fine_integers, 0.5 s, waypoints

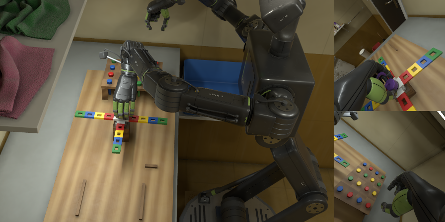R 420 -354 279, 0 0 -100, 100 0 0, 21, tips 15 21 125, 15 72 125, 6 43 74, -10 40 66, -21 39 59. L 524 3 141, 0 1 -100, -16 -99 -1, 28, tips 15 -26 125, 21 -69 126, 4 -68 126, -13 -65 122, -28 -68 109. Base. Camera 388 1103 1161, -2 -74 -67, -100 -3 6
41996,-35381,27855,-22199,-22199,13,2108,1502,2139,12452,1544,7159,12497,623,4335,7395,-982,4018,6613,-2074,3917,5950,52383,326,14125,-31184,2539,-47,2755,1523,-2587,12485,2108,-6891,12587,369,-6792,12573,-1256,-6487,12159,-2798,-6803,10928,0,0,0

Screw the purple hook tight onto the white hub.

42018,-35408,27841,-22198,-22201,11,2107,1512,2116,12390,1536,7179,12499,594,4348,7468,-1014,4029,6658,-2042,3917,5960,52275,160,13874,-28202,13513,-76,908,1603,-4170,12018,2032,-5652,12291,451,-6403,12340,-1261,-6315,12168,-2798,-6471,10906,3,-2,0
